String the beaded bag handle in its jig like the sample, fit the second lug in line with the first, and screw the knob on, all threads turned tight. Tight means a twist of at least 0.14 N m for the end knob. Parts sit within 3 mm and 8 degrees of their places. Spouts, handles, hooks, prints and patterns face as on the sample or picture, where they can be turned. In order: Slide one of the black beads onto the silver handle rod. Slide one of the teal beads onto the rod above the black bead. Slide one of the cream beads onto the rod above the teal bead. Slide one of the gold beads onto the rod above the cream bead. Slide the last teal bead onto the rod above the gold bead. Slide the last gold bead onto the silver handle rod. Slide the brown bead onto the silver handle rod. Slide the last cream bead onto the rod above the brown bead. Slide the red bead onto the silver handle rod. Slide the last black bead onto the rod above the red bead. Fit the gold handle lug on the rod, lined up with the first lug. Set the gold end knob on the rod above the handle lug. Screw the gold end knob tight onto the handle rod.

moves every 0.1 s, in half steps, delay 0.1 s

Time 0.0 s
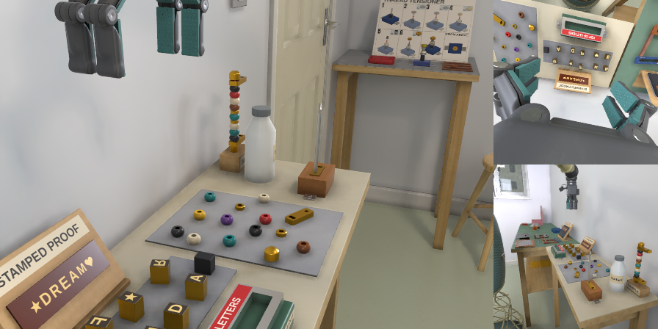C521 R476529371500600501455501411112e584455423

hold
R504508508502500501500
R511518519502500504500
R517534533503500510500
R525550550506500515500
R532558557508500516500e548492532
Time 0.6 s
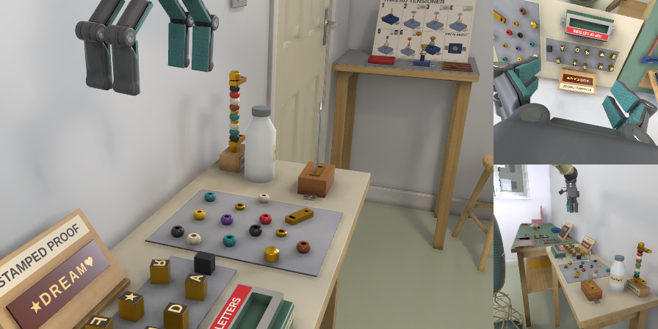C521 R479534376495600503455500411112e588454426

R535562560508500516500e547492534
R532564563508500516500e546492528
R531562562509500517500e545492520
R532562560511500516500e542492515
R534562561509500515500
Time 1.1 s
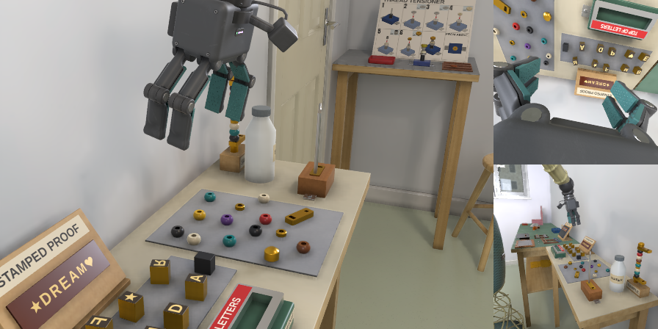C521 R488552394479597511455500411112e601452434

R532560560508500516500
R530560556508500516500
R524546544506500512500e522492494
R517532531504500508500e514494495
R509518517e506496492
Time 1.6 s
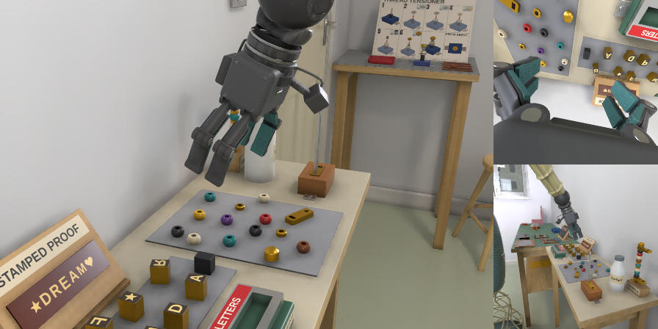C521 R495567409466593516455499411112e610449435

R505506506e500498493
R500500500502502501500e500498497
hold
hold
hold
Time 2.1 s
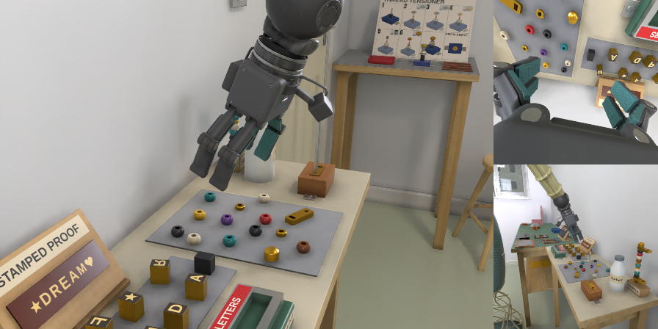C521 R496569410465592517454500411112e611448434

Re498510519
Re496524548
R500500500500498500500e494534566
Re492540572
Re490544573
